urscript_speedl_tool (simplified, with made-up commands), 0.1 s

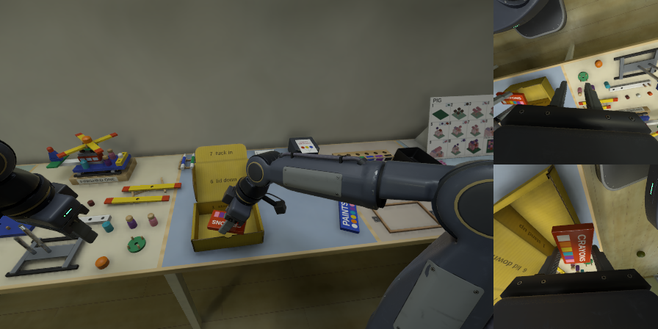R -55 476 359, -44 89 8, -18 0 -98, 60. L -337 368 241, 4 99 16, -98 1 22, 34. Base. Camera 613, 0 62 79, 100 0 0

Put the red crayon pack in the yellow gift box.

right: speedl(in_tool([-0.032, -0.181, 0.044, -0.31, 0.04, -0.60]), a=5)
right: rq_move(120)
left: speedl(in_tool([0.000, 0.000, 0.000, 0.00, 0.00, 0.00]), a=5)
left: rq_move(176)
set_base([0.000, 0.000, 0.00])
